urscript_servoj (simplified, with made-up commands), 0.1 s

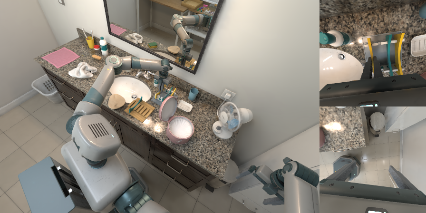R joints -15 129 14 96 127 -83 14, 509 -513 253, 0 0 -100, 0 -100 0, 128. L joints 103 38 -106 76 102 -85 52, 713 303 67, 0 0 -100, 27 -96 0, 7. Torso joints 621. Base. Camera 62 -258 984, 47 39 -80, 74 -67 10
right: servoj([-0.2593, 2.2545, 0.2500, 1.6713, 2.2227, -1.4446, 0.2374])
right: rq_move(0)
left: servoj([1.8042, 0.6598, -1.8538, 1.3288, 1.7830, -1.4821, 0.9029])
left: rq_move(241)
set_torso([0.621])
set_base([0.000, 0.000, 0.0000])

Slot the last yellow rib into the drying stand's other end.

left: servoj([1.8029, 0.6586, -1.8542, 1.3260, 1.7829, -1.4821, 0.9014])
left: rq_move(215)
set_base([0.000, 0.000, 0.0003])
